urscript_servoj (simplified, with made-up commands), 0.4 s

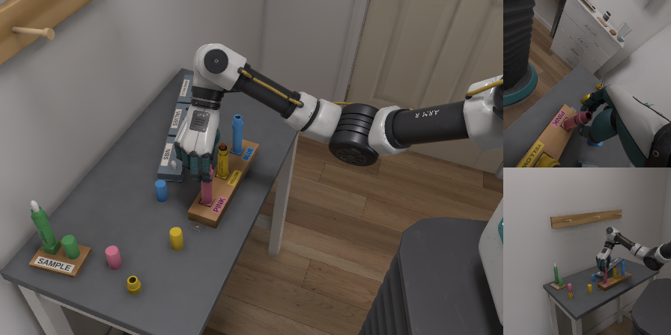R joints 36 29 80 66 -108 -72, 504 -329 125, 0 0 -100, 15 99 0, 21, tips 15 26 124, 24 64 126, 7 61 126, -10 40 66, -21 39 59. Torso joints 343. Base. Camera 377 353 833, 3 -71 -71, -99 -10 5
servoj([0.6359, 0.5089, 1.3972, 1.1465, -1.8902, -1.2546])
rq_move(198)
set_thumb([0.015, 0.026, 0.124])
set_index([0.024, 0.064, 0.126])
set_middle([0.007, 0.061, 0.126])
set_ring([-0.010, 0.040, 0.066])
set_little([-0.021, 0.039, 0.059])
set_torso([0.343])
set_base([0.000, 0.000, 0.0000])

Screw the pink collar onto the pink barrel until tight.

servoj([0.5772, 0.5385, 1.4763, 1.1580, -1.8012, -1.1137])
rq_move(243)
set_thumb([0.016, 0.037, 0.122])
set_index([0.023, 0.057, 0.124])
set_middle([0.006, 0.058, 0.124])
set_ring([-0.010, 0.040, 0.061])
set_little([-0.020, 0.039, 0.056])
set_base([0.000, 0.000, 0.0001])
